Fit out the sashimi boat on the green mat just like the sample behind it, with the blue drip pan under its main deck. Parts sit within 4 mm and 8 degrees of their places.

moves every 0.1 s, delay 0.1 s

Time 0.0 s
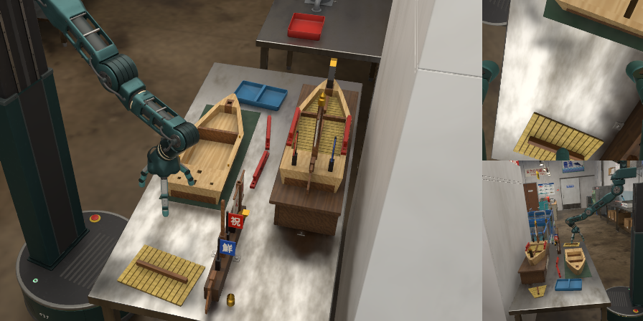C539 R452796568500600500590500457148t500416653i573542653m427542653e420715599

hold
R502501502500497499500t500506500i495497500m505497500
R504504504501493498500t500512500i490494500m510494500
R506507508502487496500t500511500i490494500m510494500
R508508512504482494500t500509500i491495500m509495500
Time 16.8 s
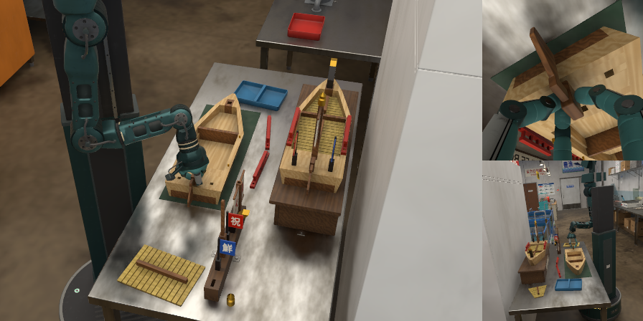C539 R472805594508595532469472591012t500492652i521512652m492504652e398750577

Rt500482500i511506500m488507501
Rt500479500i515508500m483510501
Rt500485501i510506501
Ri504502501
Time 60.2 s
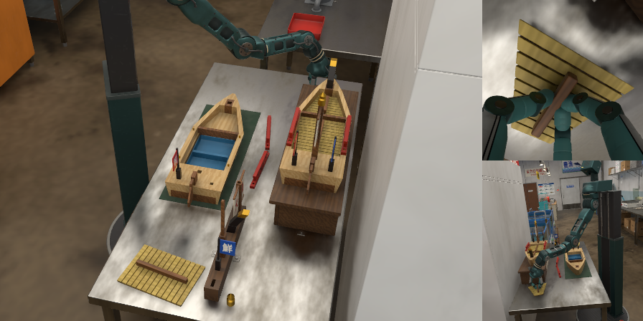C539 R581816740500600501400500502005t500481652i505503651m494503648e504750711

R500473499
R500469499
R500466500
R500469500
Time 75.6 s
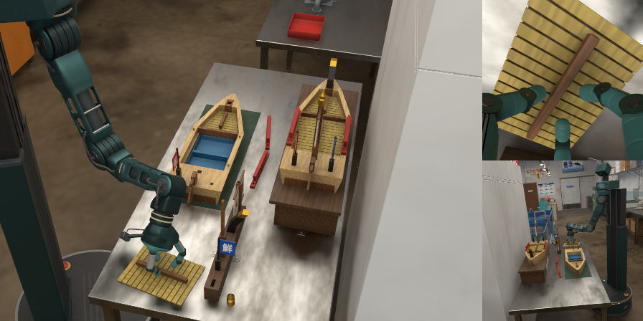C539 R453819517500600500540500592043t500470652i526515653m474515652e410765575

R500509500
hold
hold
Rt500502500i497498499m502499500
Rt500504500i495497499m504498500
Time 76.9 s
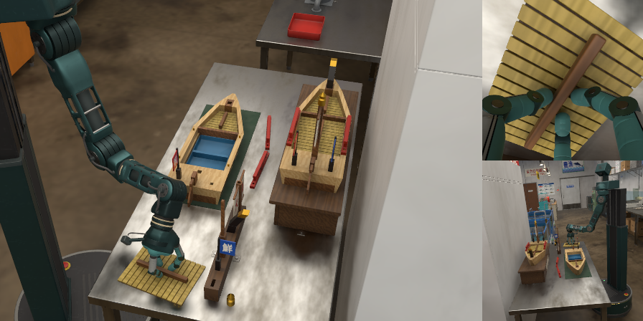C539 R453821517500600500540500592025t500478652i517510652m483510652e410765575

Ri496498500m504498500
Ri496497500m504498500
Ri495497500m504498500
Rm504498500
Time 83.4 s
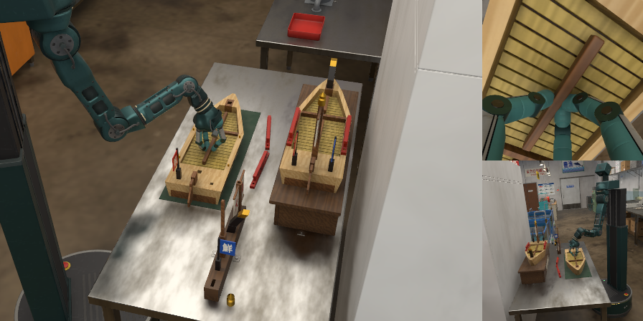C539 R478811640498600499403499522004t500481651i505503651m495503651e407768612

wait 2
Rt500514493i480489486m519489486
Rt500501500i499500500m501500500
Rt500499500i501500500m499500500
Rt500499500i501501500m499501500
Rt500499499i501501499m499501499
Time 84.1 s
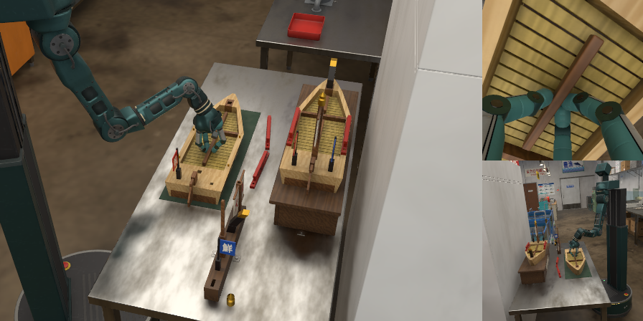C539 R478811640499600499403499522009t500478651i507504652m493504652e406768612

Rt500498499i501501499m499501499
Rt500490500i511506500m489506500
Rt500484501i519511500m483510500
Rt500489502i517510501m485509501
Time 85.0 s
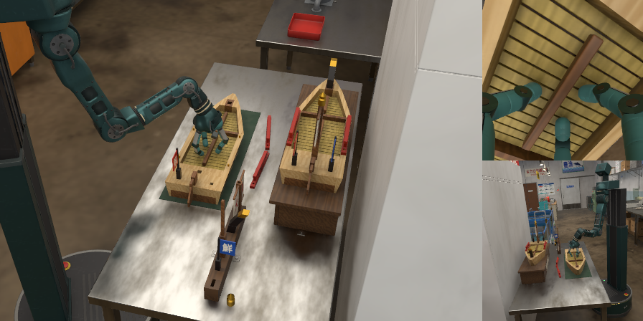C539 R478811640499600499403499522045t500465652i525515653m476514652e406768612

Rt500505500
Rt500505498i492495497m507496497
Rt500511496i484491493m515491493
Rt500511496i485491493
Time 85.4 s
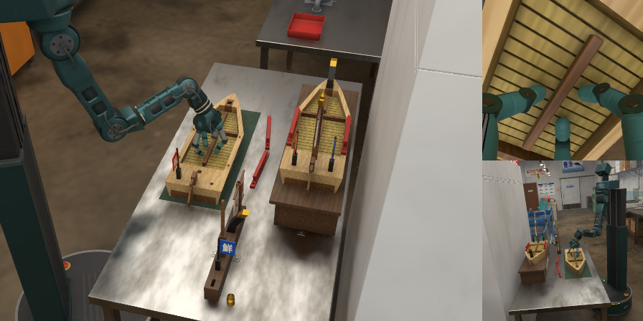C539 R478811640499600499403499522036t500472651i522513651m478512651e406768612

R500495500t500497502i507504502m493504503
R500485500
R506477499t500492503
R516474497500501501500
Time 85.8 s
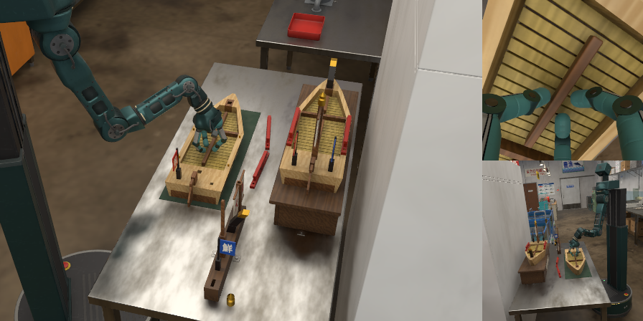C539 R478809640499600499403499522032t500473652i520512651m480512651e407768612

R532479494499502501500t500499500
R547489490499503500500
R557499487499503500500
R560506485500503499500
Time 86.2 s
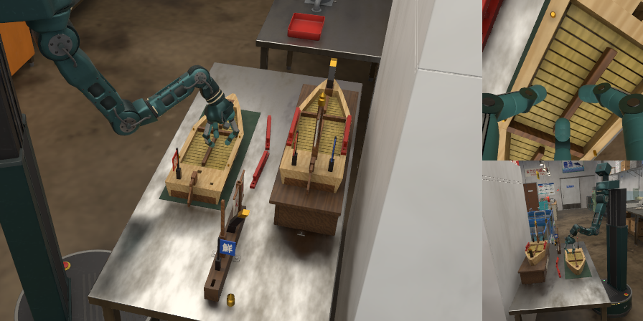C539 R491801638498600498403498525042t500470652i525515652m475515653e418762615

R556511485500503498500
R548517486501502497500
R537519489501502497500
R525519493
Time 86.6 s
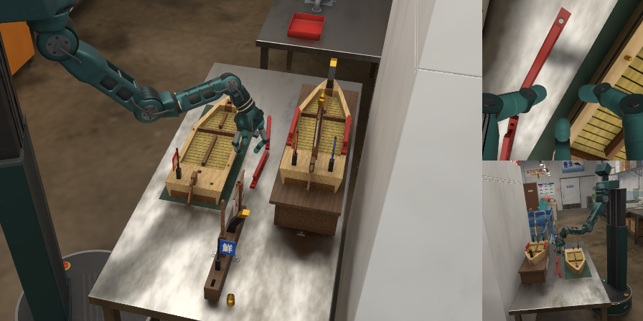C539 R516806631499600499404499529042t500470652i525515652m475515653e439748616

R514514496501501499500
R506507499
hold
hold
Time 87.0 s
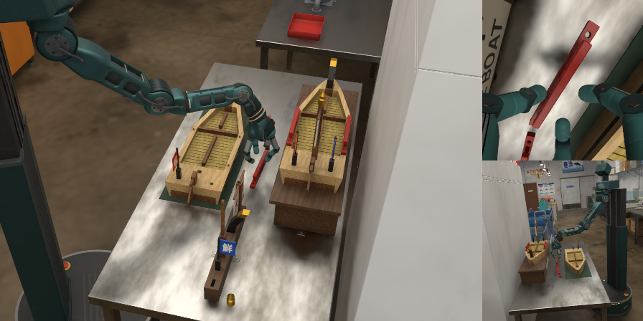C539 R522811630500600500405500530042t500470652i525515652m475515653e443745616

R499500500
R499504500
R499510500500499500500
R499514500
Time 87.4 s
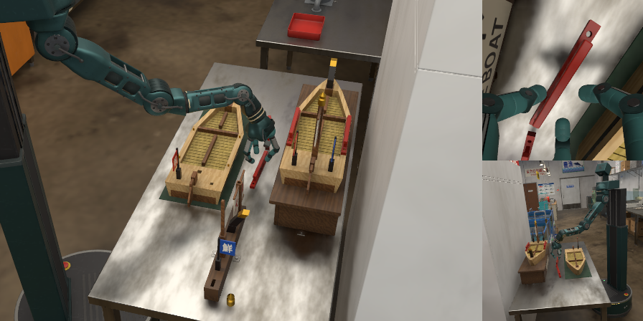C539 R522811630500600500405500530042t500470652i525515652m475515653e442745616

R499515500
R500512500
hold
hold
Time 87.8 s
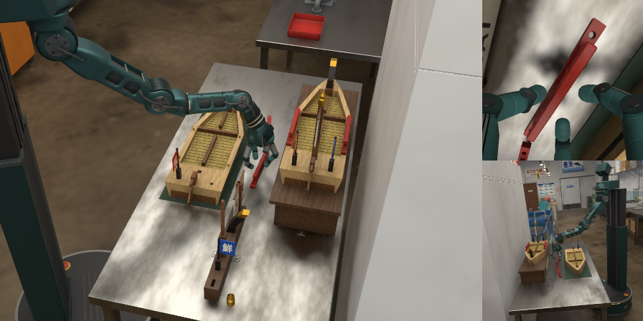C539 R521817630500600500404500529042t500470652i525515652m475515653e443744616

hold
hold
Rt500505500i496498500m505497500
hold
hold
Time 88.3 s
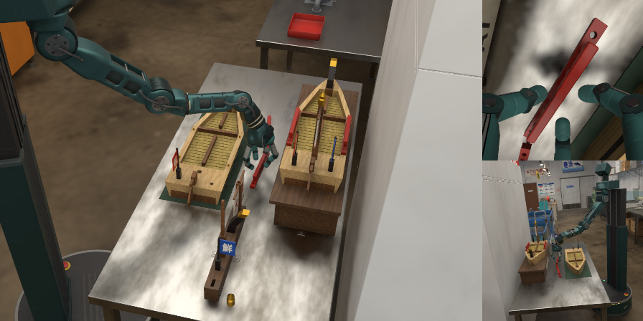C539 R522817630500600500404500529036t500474652i523513652m478513653e443744616

Rt500505500i496498500m505497499
Ri496498500m505497499
Rt500505500m505497500
Rt500505500i496498500m504498500
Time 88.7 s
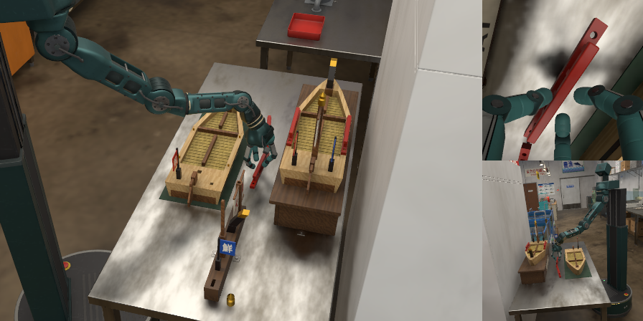C539 R522817630500600500404500529026t500479652i519511652m483510652e443744616

Rt500505500i496498500m504498500
Rt500505500i496498500m504498500
Rt500499500i496498500m501500500
Rt500499500i496498500
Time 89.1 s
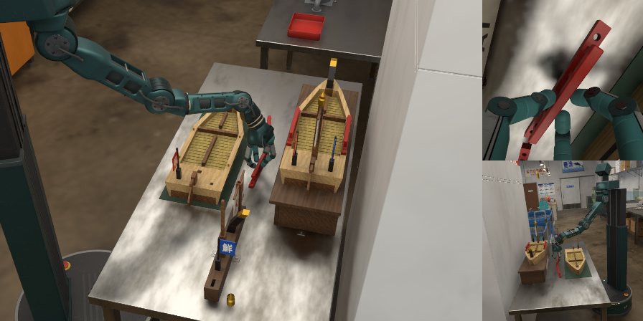C539 R522817630500600500404500529019t500482653i516509653m486508653e443744616

Ri496497500
Ri495497500
Rt500502499i499499499m501499499
Rt500514493i486492491m515491491
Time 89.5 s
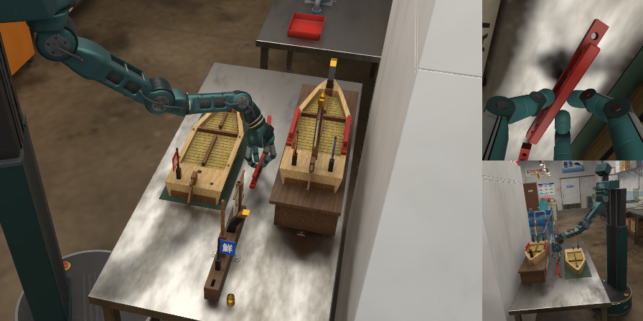C539 R522817630500600500404500529017t500481653i512507653m485508653e443744616

Rt500525486i474485479m528484480
Rt500532480i467481470m534480471
Rt500532480i471483474m528484475
R500497500i473484476m526485477
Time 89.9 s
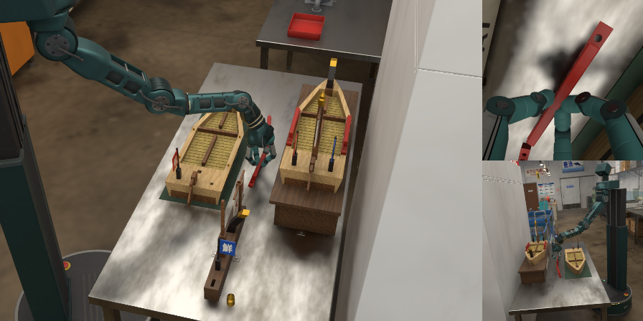C539 R522817630500600500404500529004t500482652i505503648m494503647e443744616

R500491500
R499486500
R499483500
R499483500
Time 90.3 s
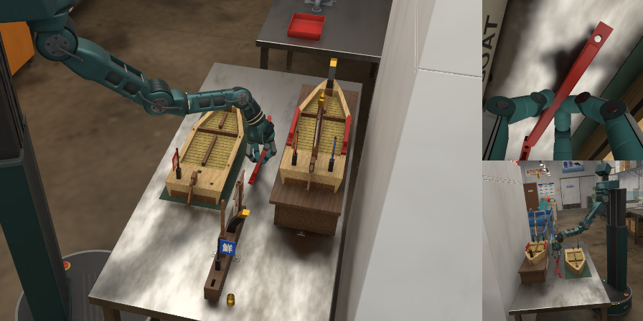C539 R521812630500600500404500529004t500482652i505503648m494503647e442746616

R500484500
R500489500
R500495500
R500499500
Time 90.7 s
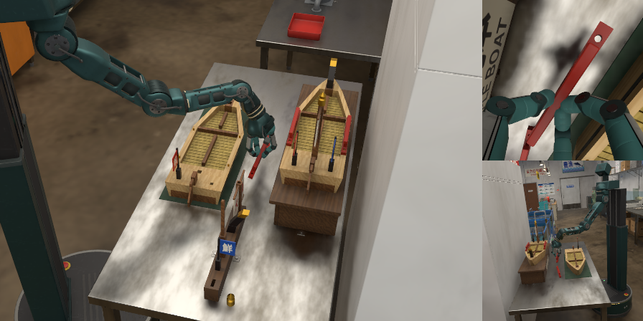C539 R521807630500600500404500529004t500482652i505503648m494503647e441746616

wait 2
R494493502499500498500
R486485505499500496500
R476480508499499495500
R468478510499498494500
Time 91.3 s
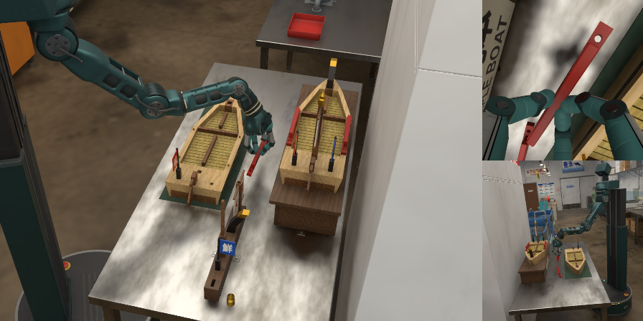C539 R518803632504600499404504529004t500482652i505503648m494503647e434752616

R463480511498498491500
R463485510498498489500
R470495508498497490500
R479504505498497492500
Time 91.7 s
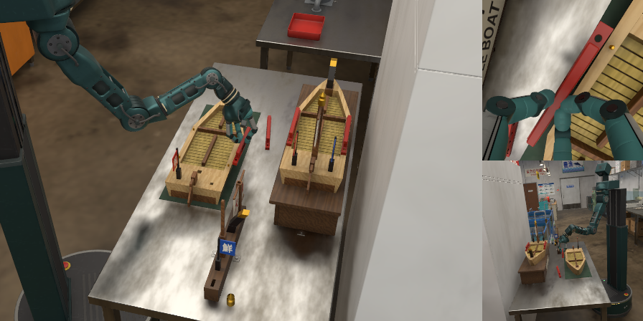C539 R503796635518598498405518526004t500482652i505503648m494503647e417763614

R490506502499498496500
R497503501
hold
hold
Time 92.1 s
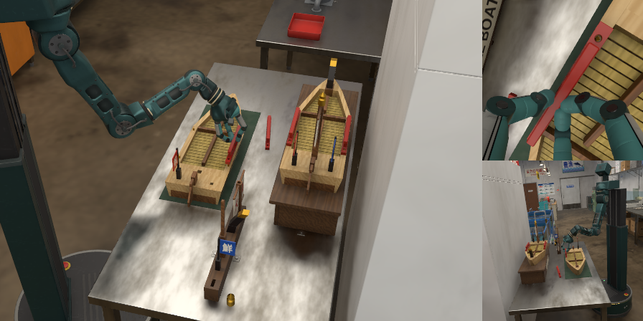C539 R499797636524597497406524523004t500482652i505503648m494503647e413765613

R500503500498500501500
R499507500496500501500
R500508500
R500508500
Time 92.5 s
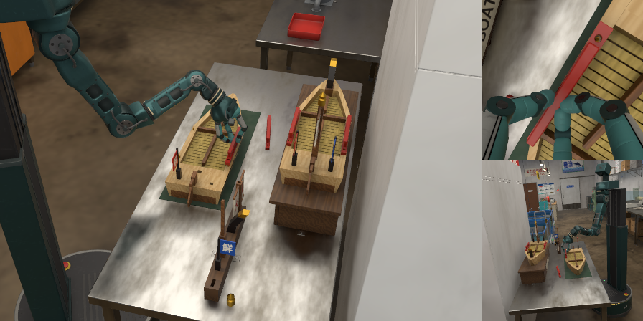C539 R499799636523597493405524523004t500482652i505503648m494503647e413765614

R500509500
R500509500
R500505500
hold
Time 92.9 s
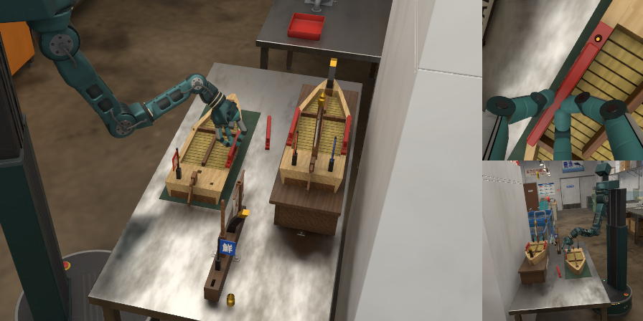C539 R499803636523597493405524522004t500482652i505503648m494503647e412765614

hold
Rt500528483i477486480m523487481
Rt500514491i492495493m508495493
Rt500497498i511506503m489506503
Rt500491500i518511505m482511505
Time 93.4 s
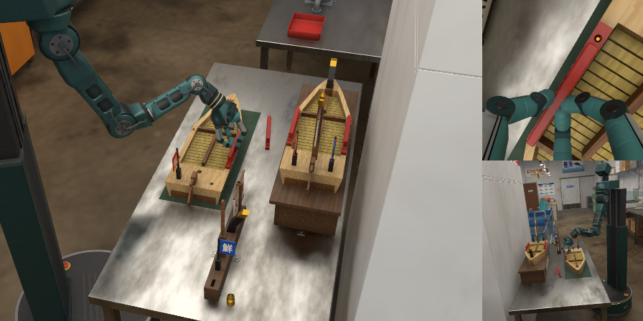C539 R499803636523597493405524523006t500481652i506504648m494504647e412765614

Rt500490501i521512505m479512506
R500500500
Rt500498500i505503501m495503501
hold
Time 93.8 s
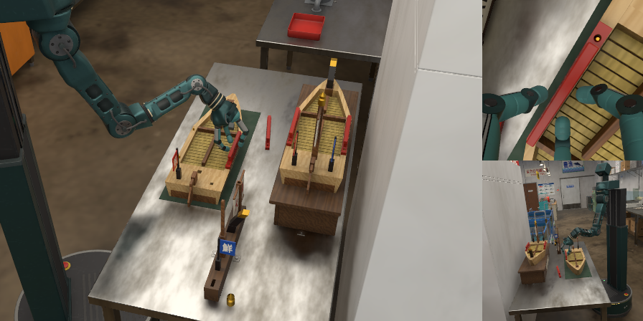C539 R499803636523597493405524522043t500471653i526515652m474515653e412765614

R500495500t500501500i498499500m502499500
R500485500
R500480498502503500500
R499481495507509500500
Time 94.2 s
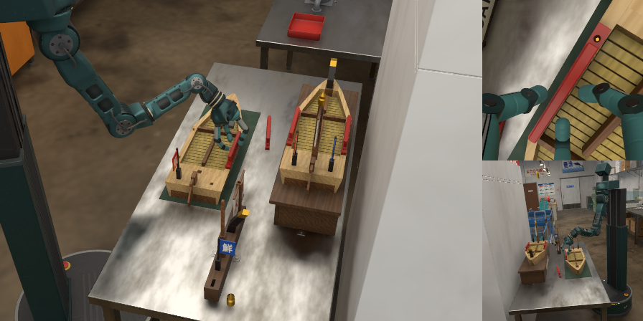C539 R499800636523597493406524523040t500472652i525514653m475514653e413765614

R498485490511515501500
R498488484514520502500
R499491480515522502500
R500494478516523501500
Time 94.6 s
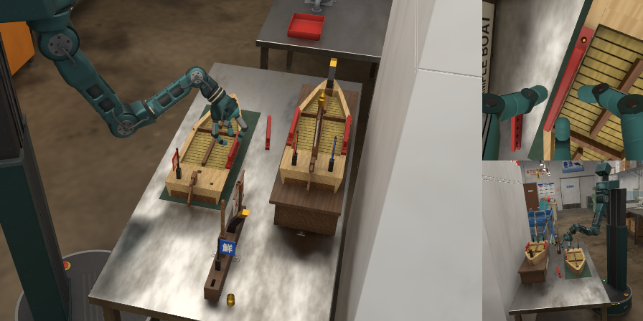C539 R498793631521598505414516548040t500472652i525514653m476514653e416764612

R501497476516523501500
R501499475516523502500
R501500475516523502500
R501500475516523501500
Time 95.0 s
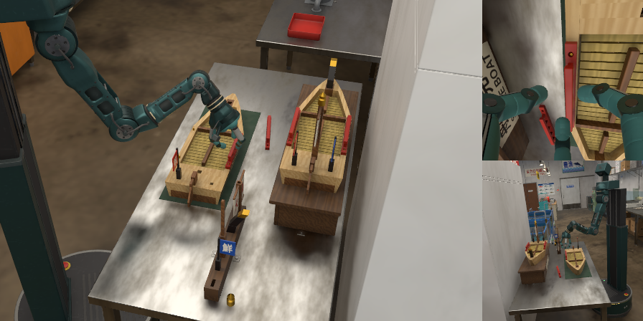C539 R499792622523595521435499576040t500472652i524514653m476514653e417765606

R501501475515523501500
R500501475515523502500
R500501475516523502500
R501501475516523501500
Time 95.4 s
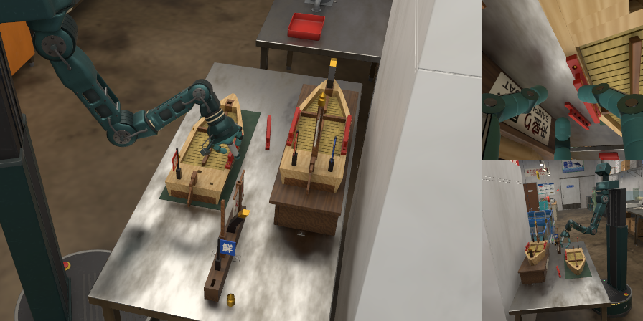C539 R500792611530589534464478591040t500472652i524514653m476514653e417765601

R501501476515523501500
R500501476515523502500
R500501477515522502500
R500500479513520501500
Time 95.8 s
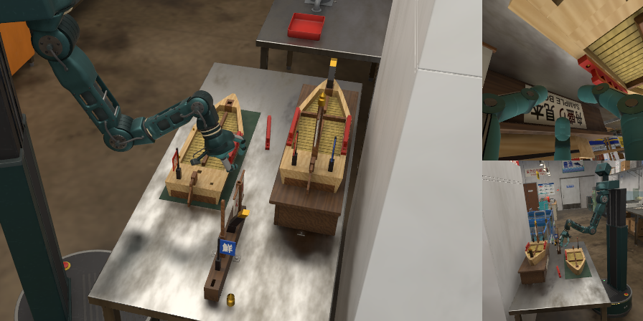C539 R501792602540582541493458591040t500472652i524514653m476514653e416765597

R500500483510516501500
R500500488508512501500
R500500493505507501500
R500500497502503500500
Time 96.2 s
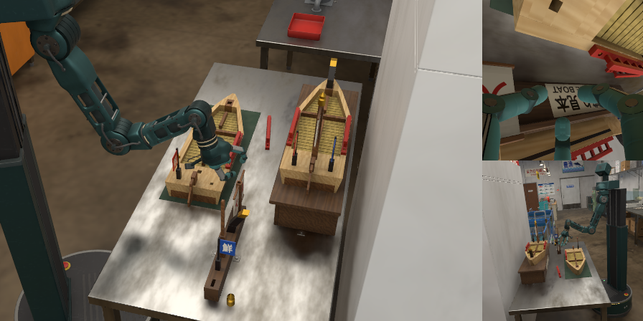C539 R501792595550576543517443581040t500472652i524514653m476514653e416765593

hold
hold
hold
R500498500
R500492500e501492500
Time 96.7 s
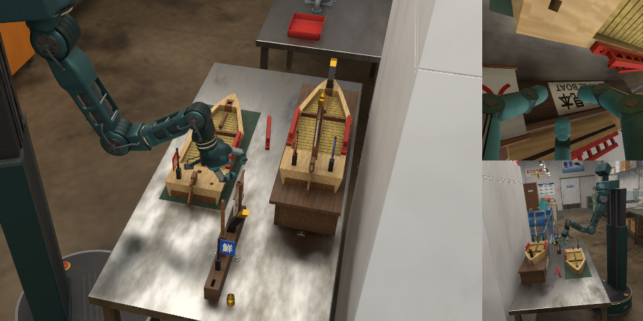C539 R501792594550575543517443580040t500472652i524514653m476514653e416765593

R500484500e501483500
R500477500e501478500
R500474500e502477500
R500474500e502477500
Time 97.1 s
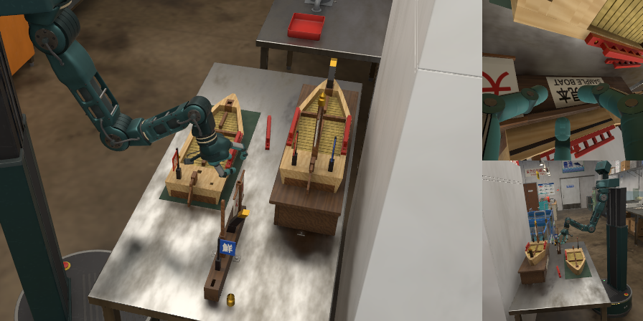C539 R501784594550575543517443580040t500472652i524514653m476514653e416757593

R500477500e501478500
R500480500e500479500
R500480500e500479500
R500483500e499479500
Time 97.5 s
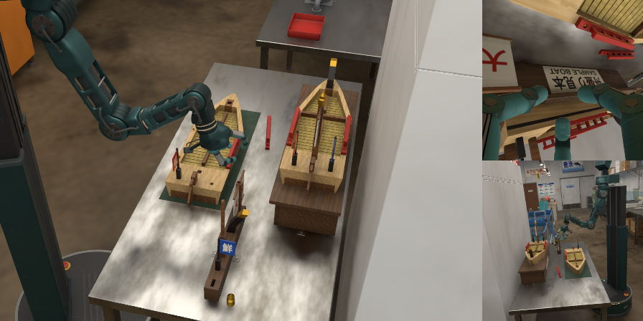C539 R501774594550575543517443580040t500472652i524514653m476514653e416748593

R500490500e498484500
hold
hold
R500500500
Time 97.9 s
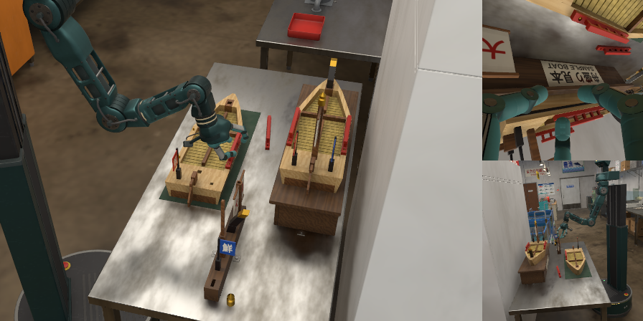C539 R501771594550575543517443580040t500472652i524514653m476514653e416744593

hold
hold
R500497494501502500500
R502494485502505500500
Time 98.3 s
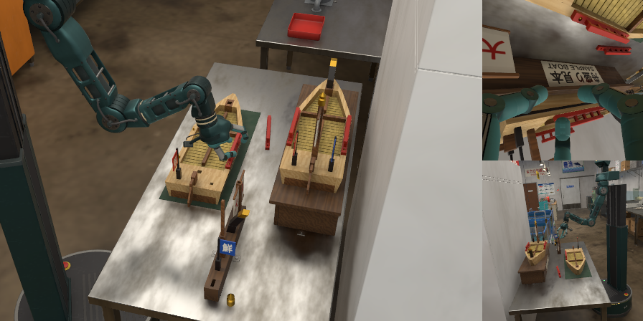C539 R501771594550575543517443580040t500472652i524514653m476514653e416744593

R505490474503510500500
R506488464504513501500
R507484455505516501500
R508481448506518500500
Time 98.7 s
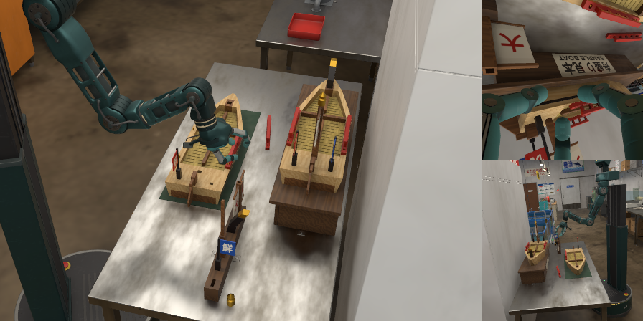C539 R504766582556573538530439573040t500472652i524514653m476514653e420741587

R508480444506520499500
R507480444506520500500
R507480443506520500500
R506480444506521500500
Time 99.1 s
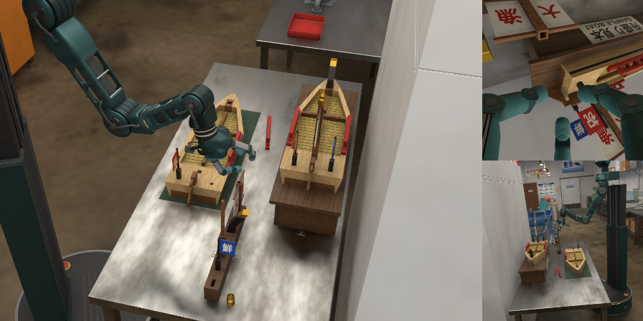C539 R507759561565571529547433558040t500472652i524514653m476514653e425737578

R505481443506521500500
R503483442507522500500
R500488443508523501500
R495495447509524502500
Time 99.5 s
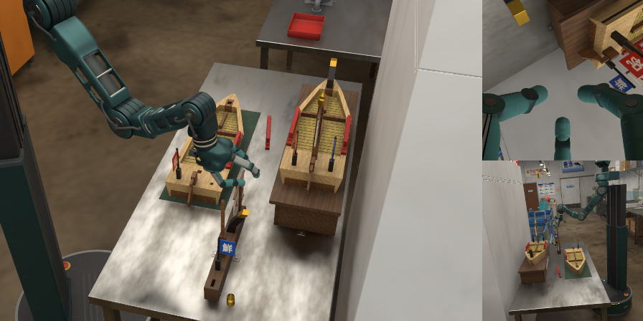C539 R510750533572568513563428531040t500472652i524514653m476514653e431726563

R491505454511524503500
R487514463512524504500
R485522474513524504500
R484529484514523503500
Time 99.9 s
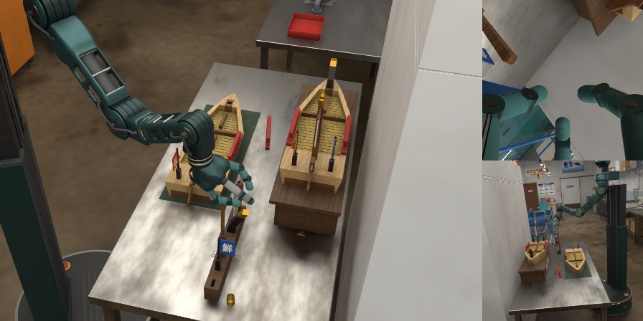C539 R506753514570571499571430495040t500472652i524514653m476514653e431721554

R484533491514523503500
R484535495514523503500
R487533498513521502500
R491528501511519502500
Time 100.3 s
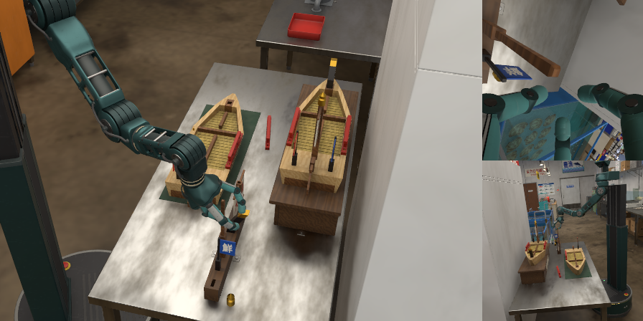C539 R500768510565576491566438457040t500472652i524514653m476514653e427723553

R494521502508515502500
R496516503506511501500
R498509502504507500500
hold
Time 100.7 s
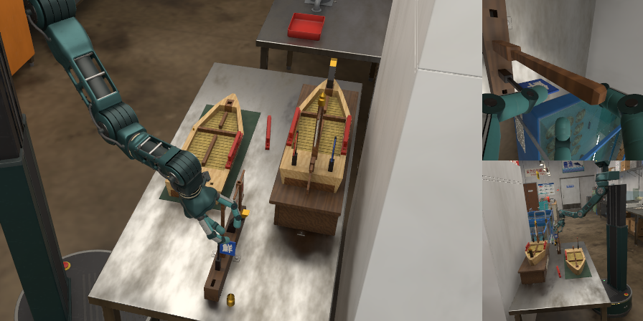C539 R497776510561578487557446438040t500472652i524514653m476514653e426725554

R500500500
hold
Rm501499500
R500504501t500501499i498499499m502499499
R500510501t500507497i491495496m510494496
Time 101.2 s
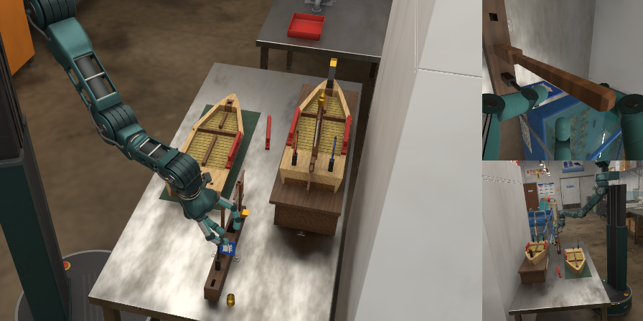C539 R497777510561578487556446437040t500472652i524514653m476514653e425725554

R500516501t500503500i498499500m502499500
R500518501t500505499i494496498m507496498
R500517501t500511496i486492494m514492493
R499516500t500501500i499499500m502499500
